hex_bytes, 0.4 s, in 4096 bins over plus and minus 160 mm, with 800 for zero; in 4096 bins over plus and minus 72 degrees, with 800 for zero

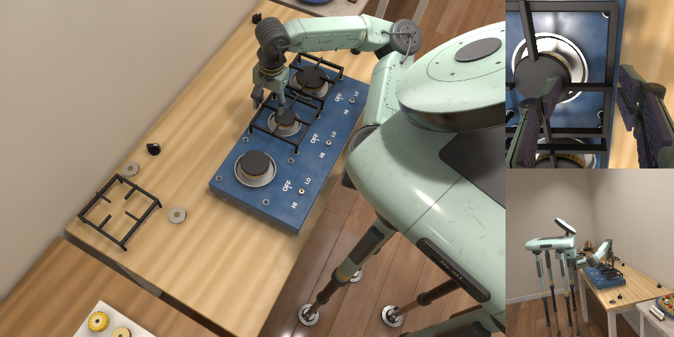R 44 858 706, 1 100 0, -87 1 49, 60. Base. Camera 983, 0 87 50, 100 0 0

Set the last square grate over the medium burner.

8018007DA8037F98006F9800800800
